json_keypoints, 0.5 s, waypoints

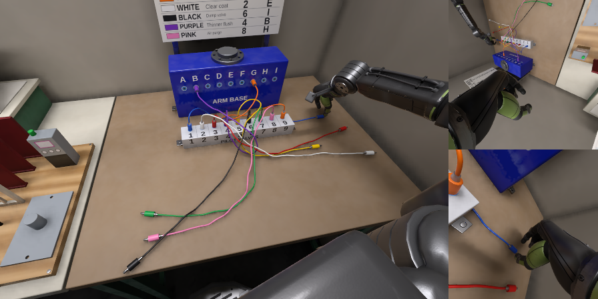R 473 -618 44, -8 -34 -94, 98 -22 -1, 15, tips 15 26 124, 15 69 126, 6 43 74, -10 40 66, -21 39 59. L 634 165 483, 81 2 -59, 38 75 54, 14, tips 15 -26 124, 15 -68 126, 6 -43 74, -10 -40 66, -21 -39 60. Base. Head -26 49. Camera 93 -37 505, 59 -29 -75, -44 -90 0
{"right": {"points": [482.9, -577.6, 157.1, 456.0, -614.0, 44.6, 490.2, -621.7, 44.4], "thumb": [14.9, 26.2, 124.1], "index": [14.9, 69.3, 125.5], "middle": [6.1, 43.2, 74.5], "ring": [-10.1, 40.1, 65.9], "little": [-21.5, 39.3, 59.3]}, "left": {"points": [537.4, 162.7, 553.8, 640.7, 177.5, 492.0, 627.6, 151.8, 473.4], "thumb": [15.1, -26.1, 124.2], "index": [15.2, -67.6, 125.5], "middle": [6.2, -43.2, 74.0], "ring": [-9.5, -40.0, 65.8], "little": [-21.4, -38.8, 59.8]}, "base": [0.0, 0.0, 0.000], "head": [-0.452, 0.851]}

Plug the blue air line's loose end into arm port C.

{"right": {"points": [492.6, -528.9, 96.5, 457.0, -609.6, 13.3, 491.3, -617.0, 13.1], "thumb": [14.8, 26.3, 124.1], "index": [15.2, 68.5, 125.5], "middle": [6.0, 43.3, 74.2], "ring": [-10.1, 40.0, 65.9], "little": [-21.2, 39.4, 59.3]}, "left": {"points": [537.7, 162.6, 553.7, 640.8, 177.3, 491.8, 627.9, 151.9, 473.5], "thumb": [15.9, -25.4, 124.4], "index": [15.1, -67.9, 125.3], "middle": [6.3, -43.2, 74.1], "ring": [-9.6, -40.0, 65.7], "little": [-21.4, -38.8, 59.6]}, "base": [0.1, -0.2, 0.000], "head": [-0.450, 0.851]}
